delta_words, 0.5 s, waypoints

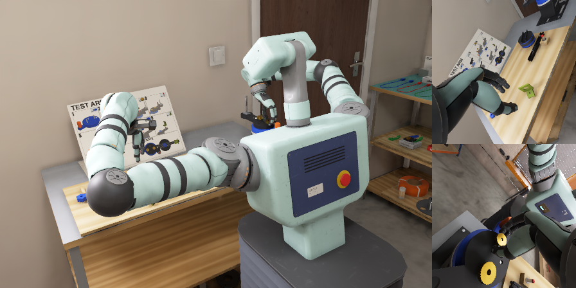R 181 534 1392, -1 100 0, 46 0 -89, 28, tips 13 20 104, 18 60 105, 4 60 105. L -249 462 985, 0 100 0, 8 0 -100, 32, tips 12 -17 105, 20 -62 106, 6 -62 105. Base. Camera 692, -2 41 91, 100 5 0

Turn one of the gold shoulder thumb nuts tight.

R right 1 up 1 tipaway 1 ccw 61 open 2t500499500i500501500m500500500 L right 0 cw 1 open 1t500501500m500500500 B500499500
